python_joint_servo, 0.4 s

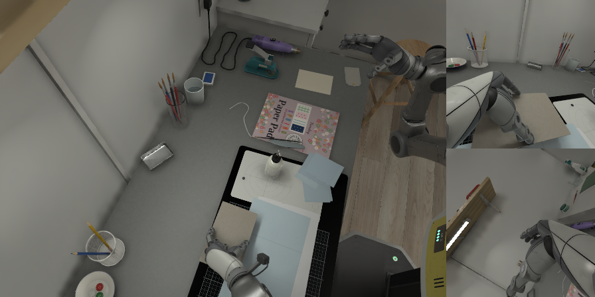R joints 6 31 60 140 -112 70 -93, 436 -398 373, 75 65 13, 66 -75 3, 104, tips 9 -10 133, 25 112 135, 7 113 135, -11 113 131. L joints 29 40 -19 107 -126 61 -124, 620 97 65, 3 -69 -73, -100 -6 1, 62, tips 10 4 135, 16 -100 136, 7 -49 67, -11 -47 61. Torso joints 580. Camera 556 290 964, 17 -45 -88, -94 -35 0
right.servo_j([0.113, 0.534, 1.048, 2.438, -1.947, 1.230, -1.627])
right.gripper.move(0.104)
right.move_thumb(0.009, -0.010, 0.133)
right.move_index(0.025, 0.112, 0.135)
right.move_middle(0.007, 0.113, 0.135)
right.move_ring(-0.011, 0.113, 0.131)
left.servo_j([0.515, 0.702, -0.332, 1.859, -2.197, 1.064, -2.161])
left.gripper.move(0.062)
left.move_thumb(0.010, 0.004, 0.135)
left.move_index(0.016, -0.100, 0.136)
left.move_middle(0.007, -0.049, 0.067)
left.move_ring(-0.011, -0.047, 0.061)
torso.move(0.580)

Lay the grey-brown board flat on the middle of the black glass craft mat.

right.servo_j([0.113, 0.534, 1.048, 2.438, -1.948, 1.231, -1.627])
left.servo_j([0.412, 0.679, -0.354, 2.171, -2.352, 1.193, -1.951])
left.gripper.move(0.047)
left.move_thumb(0.009, -0.010, 0.137)
left.move_index(0.017, -0.086, 0.137)
left.move_middle(0.007, -0.049, 0.068)
left.move_ring(-0.011, -0.046, 0.061)
